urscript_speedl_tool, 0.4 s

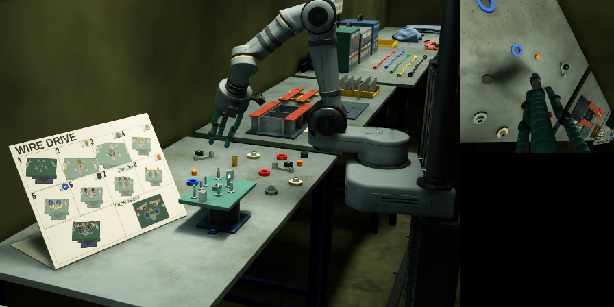R -28 558 1888, -24 88 40, -82 -41 41, 41. Base. Camera 699, 0 31 95, 100 -1 0

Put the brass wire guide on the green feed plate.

speedl(in_tool([-0.052, 0.005, 0.022, 0.04, 0.17, 0.68]), a=5)
rq_move(174)
set_base([0.000, 0.000, 0.000])
